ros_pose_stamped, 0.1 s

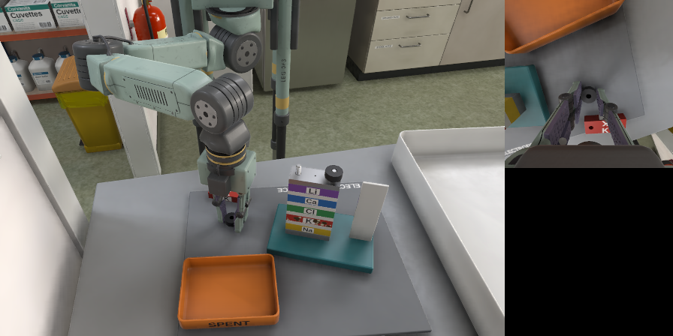R 710 12 30, 0 0 -100, -31 -95 0, 25. Base. Camera 1163 66 559, -74 -2 -67, -1 100 -2
pose: {position: {x: 0.7096, y: 0.0121, z: 0.0299}, orientation: {x: 0.988, y: -0.155, z: 0.000, w: 0.001}}
gripper: {position: 0.0247}
base: {forward: 0.0000, left: 0.0000, turn_left: 0.000}

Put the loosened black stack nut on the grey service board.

pose: {position: {x: 0.7097, y: 0.0111, z: 0.0299}, orientation: {x: 0.988, y: -0.154, z: 0.000, w: 0.001}}
gripper: {position: 0.0359}
base: {forward: 0.0001, left: -0.0003, turn_left: 0.000}
